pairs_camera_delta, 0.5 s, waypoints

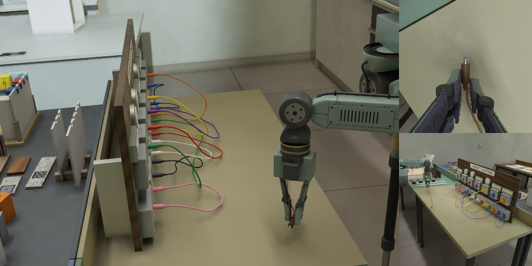R 213 182 1172, 3 95 31, -93 -9 36, 11. Base. Camera 723, -7 -91 -41

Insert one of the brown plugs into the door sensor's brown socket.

position x=-130 y=-5 z=+9 rotation rx=+2.4 ry=+31.1 rz=+14.4 grip=-11 | base forward=+0 left=+0 turn_left=+0.0
